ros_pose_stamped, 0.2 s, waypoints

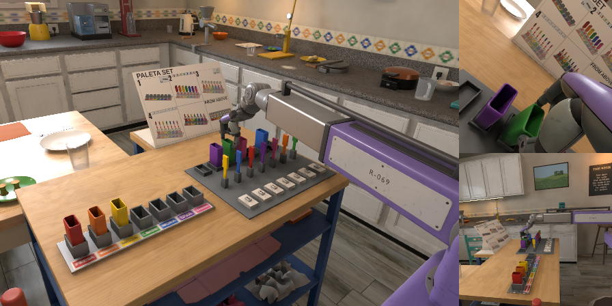R 843 -103 88, 0 0 -100, 100 4 0, 23, tips 15 16 122, 15 74 123, 7 34 82, -8 30 74, -17 31 66. Base. Camera 25 564 589, 69 -57 -46, -62 -78 4
pose: {position: {x: 0.8430, y: -0.1028, z: 0.0881}, orientation: {x: -0.694, y: -0.720, z: 0.000, w: 0.002}}
gripper: {position: 0.0232}
thumb: {thumb_x: 0.0151, thumb_y: 0.0161, thumb_z: 0.1222}
index: {index_x: 0.0153, index_y: 0.0743, index_z: 0.1232}
middle: {middle_x: 0.0068, middle_y: 0.0343, middle_z: 0.0822}
ring: {ring_x: -0.0082, ring_y: 0.0302, ring_z: 0.0745}
little: {little_x: -0.0166, little_y: 0.0307, little_z: 0.0656}
base: {forward: 0.0000, left: 0.0000, turn_left: 0.000}

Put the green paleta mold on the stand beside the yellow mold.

pose: {position: {x: 0.8430, y: -0.1028, z: 0.1181}, orientation: {x: -0.694, y: -0.720, z: 0.002, w: -0.005}}
gripper: {position: 0.0077}
thumb: {thumb_x: 0.0161, thumb_y: 0.0304, thumb_z: 0.1200}
index: {index_x: 0.0171, index_y: 0.0611, index_z: 0.1211}
middle: {middle_x: 0.0068, middle_y: 0.0333, middle_z: 0.0782}
ring: {ring_x: -0.0082, ring_y: 0.0294, ring_z: 0.0713}
little: {little_x: -0.0157, little_y: 0.0297, little_z: 0.0616}
